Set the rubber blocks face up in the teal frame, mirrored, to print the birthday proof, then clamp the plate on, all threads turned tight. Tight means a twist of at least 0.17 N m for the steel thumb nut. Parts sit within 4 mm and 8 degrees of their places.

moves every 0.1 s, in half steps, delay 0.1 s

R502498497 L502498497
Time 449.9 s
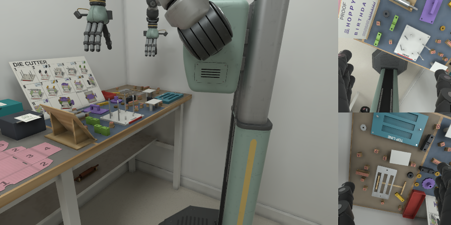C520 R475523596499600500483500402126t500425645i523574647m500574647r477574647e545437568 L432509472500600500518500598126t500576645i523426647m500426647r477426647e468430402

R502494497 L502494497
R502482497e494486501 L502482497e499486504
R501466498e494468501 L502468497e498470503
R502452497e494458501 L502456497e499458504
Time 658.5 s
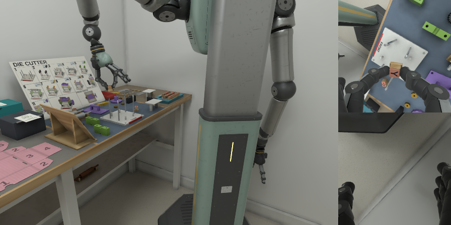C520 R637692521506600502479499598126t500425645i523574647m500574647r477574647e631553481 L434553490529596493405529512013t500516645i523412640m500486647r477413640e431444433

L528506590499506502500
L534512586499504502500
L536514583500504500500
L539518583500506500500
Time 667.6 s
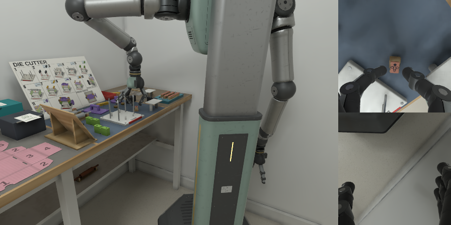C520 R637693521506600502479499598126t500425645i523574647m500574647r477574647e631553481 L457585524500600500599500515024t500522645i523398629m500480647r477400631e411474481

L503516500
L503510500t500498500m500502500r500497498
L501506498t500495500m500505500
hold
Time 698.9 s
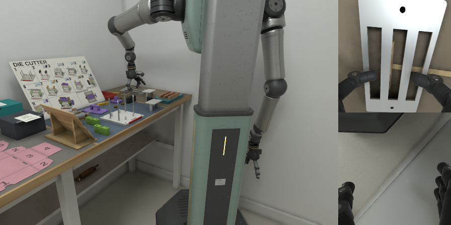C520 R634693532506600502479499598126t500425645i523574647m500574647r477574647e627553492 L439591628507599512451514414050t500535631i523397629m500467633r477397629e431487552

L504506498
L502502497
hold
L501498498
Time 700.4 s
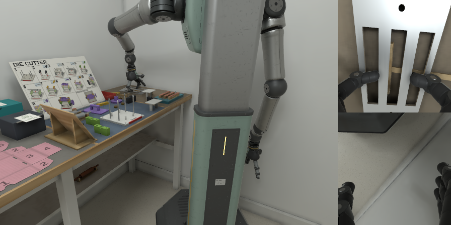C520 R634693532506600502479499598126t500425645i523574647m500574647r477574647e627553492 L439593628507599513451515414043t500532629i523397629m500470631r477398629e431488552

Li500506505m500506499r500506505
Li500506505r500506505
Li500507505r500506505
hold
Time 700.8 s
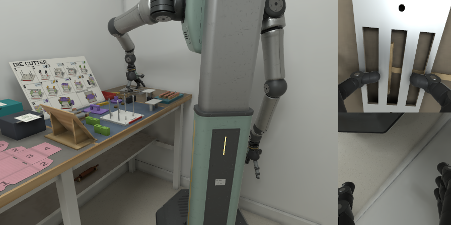C520 R634693532506600502479499598126t500425645i523574647m500574647r477574647e627553492 L439593628507599513451515414042t500531629i523404635m500472630r477404635e431488552

Li500503502
L501496498i500504502
L501492498i500504503
L501490498
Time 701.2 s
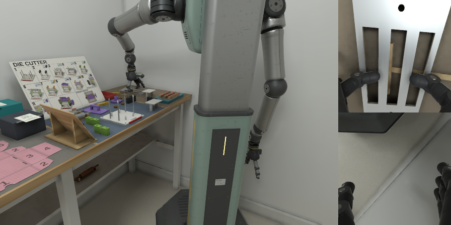C520 R634693532506600502479499598126t500425645i523574647m500574647r477574647e627553492 L439593628507599513451515414041t500531629i523410639m500471630r477409639e431488552

L501486498i500503502
L501484498i500499499
L501486498
L502490497i500499499
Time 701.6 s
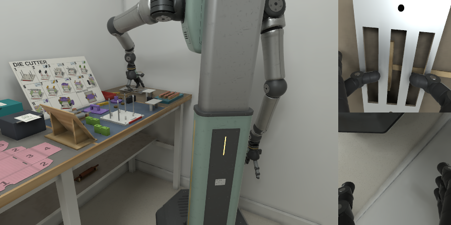C520 R634693532506600502479499598126t500425645i523574647m500574647r477574647e627553492 L439591628507599513451515414041t500531629i523414642m500471631r477409639e431487552

Li500502501
hold
hold
L501488498i500502501
L501476498
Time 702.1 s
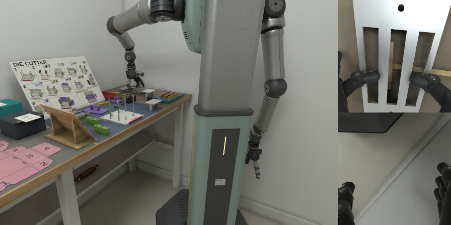C520 R634693532506600502479499598126t500425645i523574647m500574647r477574647e627553492 L439590628507599513451515414041t500531629i523414642m500471631r477409639e430487551

L503454500500502500500e493474500
L506442495500504500500i500502501e488466496
L523448485500514500500
L540466472497528500500
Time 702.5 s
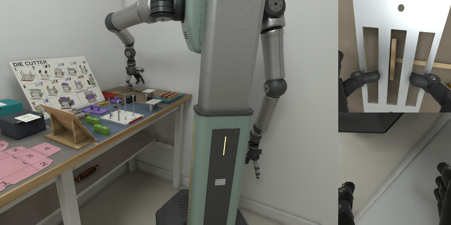C520 R634693532506600502479499598126t500425645i523574647m500574647r477574647e627553492 L439582628507599513449515415041t500531629i523416642m500471631r477409639e428482550

L562482459496544502500
L582492446496556502500
L592496438495562504500
L599496436496566505500
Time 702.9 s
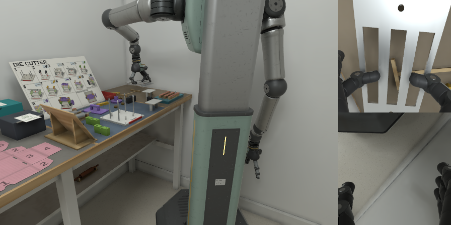C520 R634693532506600502479499598126t500425645i523574647m500574647r477574647e627553492 L452577620509599509426513434041t500531629i523417643m500471631r477409639e425479548

L599498436498568503500
L599498436498568503500e515492521
L598498437496566505500
L598496437499566504500
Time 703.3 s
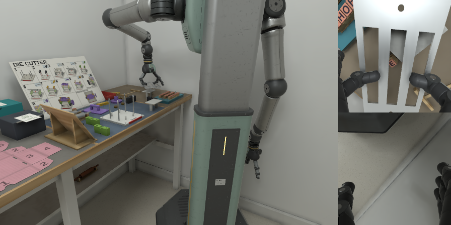C520 R634693532506600502479499598126t500425645i523574647m500574647r477574647e627553492 L473578606508600502403508478041t500531629i523417643m500471631r477409639e427478549

L597498435499566504500
L593498437499564504500
L582500446500556503500
L566504457500544503500
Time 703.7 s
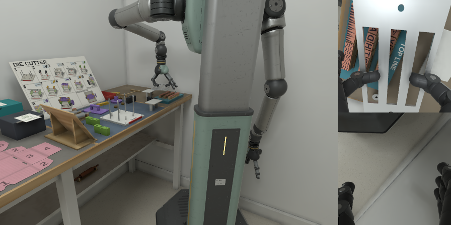C520 R634693532506600502479499598126t500425645i523574647m500574647r477574647e627553492 L493577592504600499404504527041t500531629i523417643m500471631r477409639e433478557

L540516472500528503500e531508525
L521526485500514500500e518510513
L506524495
L500516497
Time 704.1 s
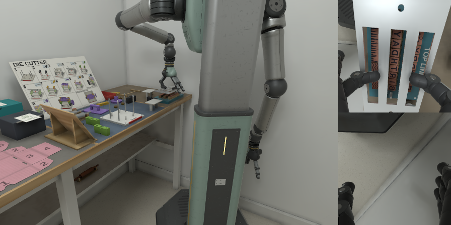C520 R634693532506600502479499598126t500425645i523574647m500574647r477574647e627552493 L503581586502600498413502549041t500531629i523417643m500471631r477409639e440480562

hold
L500500497
hold
hold
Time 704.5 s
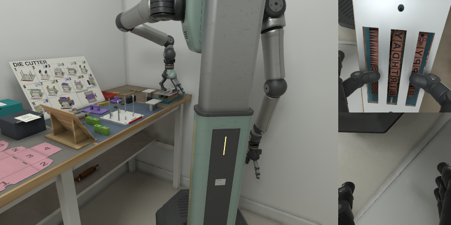C520 R634693532506600502479499598126t500425645i523574647m500574647r477574647e627553493 L503583585502600498413503549041t500531629i523417643m500471631r477409639e440481562

hold
hold
L498500499
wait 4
L498502499
L496504499
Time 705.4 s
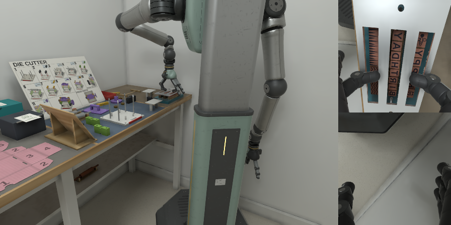C520 R634693532506600502479499598126t500425645i523574647m500574647r477574647e627553493 L503584585502600498413503549041t500531629i523417643m500471631r477409639e440482562

L494506498501502498500
L494506498
L495506496
L498504499
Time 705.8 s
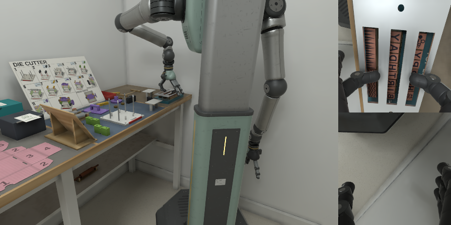C520 R634693532506600502479499598126t500425645i523574647m500574647r477574647e627553493 L502585585503600499413503550041t500531629i523417643m500471631r477409639e439482561

L501504498
L501504498
hold
hold
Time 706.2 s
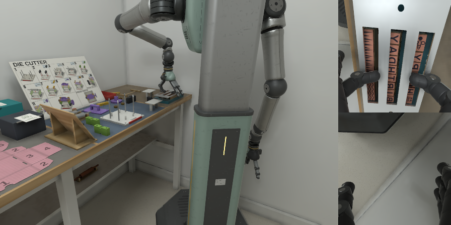C520 R634693532506600502479499598126t500425645i523574647m500574647r477574647e627553493 L502587586503600499413503550041t500531629i523417643m500471631r477409639e439483560

hold
Lt500498499m500503499
Lt500501500m500501500
Lm500499500
hold
Lt500502500m500498500
Lt500504502i500491495m500496502r500495496
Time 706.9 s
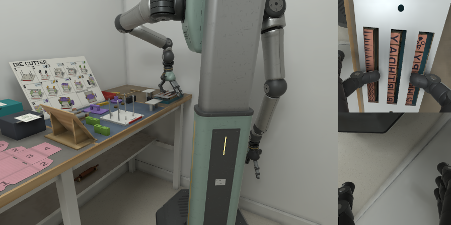C520 R634693532506600502479499598126t500425645i523574647m500574647r477574647e627553493 L502587586503600499413503550042t500531629i523417643m500471631r477409639e439483560

Li500487491m500496502r500492493
Li500487491
Li500489492r500492494
Li500492494m500499500r500495496
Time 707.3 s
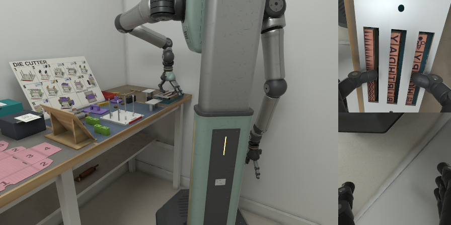C520 R634693532506600502479499598126t500425645i523574647m500574647r477574647e627553493 L502587586503600499413503550049t500534630i523405635m500467633r477406636e439483560

L501496498
L501492498t500502501r500496497
L501482498t500501500i500498498
L500472497i500496497
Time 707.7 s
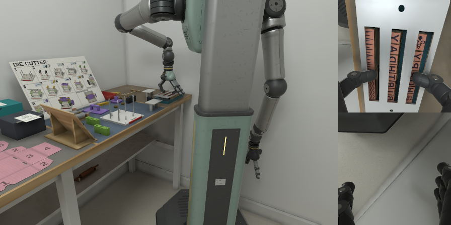C520 R634693532506600502479499598126t500425645i523574647m500574647r477574647e627553493 L502586585503600499413503550051t500535631i523401632m500467633r477402634e439483561

L498470499r500496496
L498476499
L501484498
L501492498
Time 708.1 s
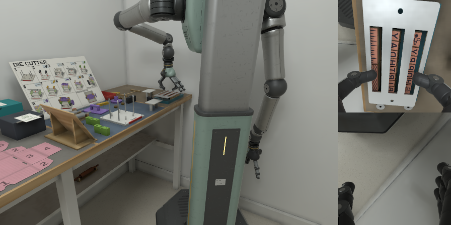C520 R634693532506600502479499598126t500425645i523574647m500574647r477574647e627553493 L502580585503600499413503550051t500535631i523398629m500466633r477399630e438480560

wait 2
Lt500501502i500502501m500498501r500501501
Lt500509509i500508507m500490509r500508507
Lt500523515i500518513m500475514r500518513
Lt500533513i500524515m500467512r500525515
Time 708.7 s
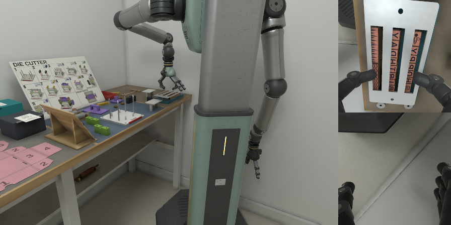C520 R634693532506600502479499598126t500425645i523574647m500574647r477574647e627553493 L502580585503600499413503550056t500537633i523399631m500464635r477399630e438480560

Lt500531507i500523512m500471506r500522512
hold
Lt500511499m500492500
Lt500504499i500502501
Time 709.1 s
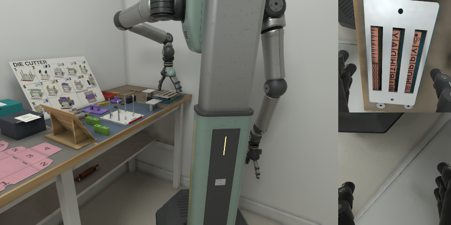C520 R634693532506600502479499598126t500425645i523574647m500574647r477574647e627553493 L502580585503600499413503550125t500572646i523424646m500428647r477423645e438480560

Lm500499500
L501500498502500501500t500497500i500505501m500504500r500504501
L501502498502500504500t500494499i500508500m500508499r500508500
L500508497501500506500t500491499i500511500m500510499r500511500
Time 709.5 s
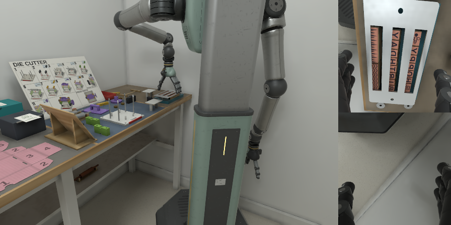C520 R634693532506600502479499598126t500425645i523574647m500574647r477574647e627553493 L502580585502600499413502550126t500573646i523428647m500428647r477427647e438480560

L501512498t500497500i500499500m500499500r500501500
L502516497500500503500t500494502i500502501m500501501r500502501
L500516497t500501500i500502500m500503500r500502500
L500514497t500498500i500504500m500504500
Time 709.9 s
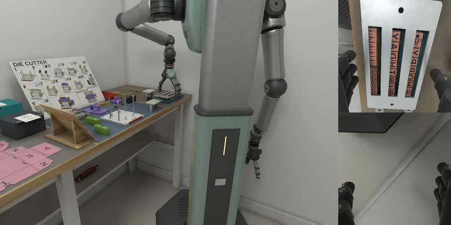C520 R634693532506600502479499598126t500425645i523574647m500574647r477574647e627553493 L502583585500600499413500550117t500567646i523433647m500432647r477433647e440481562

L500510497t500498499i500503499m500503499
L500506497t500498500i500499500m500499500r500499500
Lt500493501i500503501m500503501r500502501
Lt500500499i500501500m500501500r500501500
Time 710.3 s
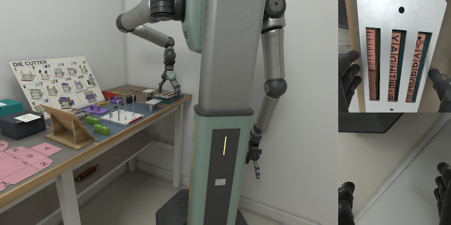C520 R634693532506600502479499598126t500425645i523574647m500574647r477574647e627553493 L502585585500600499413500550111t500565646i523436647m500436647r477436647e440483562

Lt500500499i500501500m500501500r500501500
Lt500497500i500502500m500502500r500502500
Lt500499499i500500499m500501499r500500499
Lt500496499i500504499m500504499r500504499
Lt500493499i500507499m500507499r500507499
Lt500497500i500505500m500505500r500504500
Lt500499500i500505500m500506500r500505500
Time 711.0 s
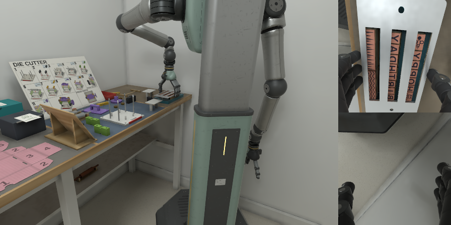C520 R634693532506600502479499598126t500425645i523574647m500574647r477574647e627553493 L502585585500600500413500550101t500560645i523442646m500442646r477441647e440483562

Lt500498502i500502501m500502501r500502501
Lt500492502i500504501m500504501r500504501
Lt500485502i500506501m500506501r500505501
Lr500506501
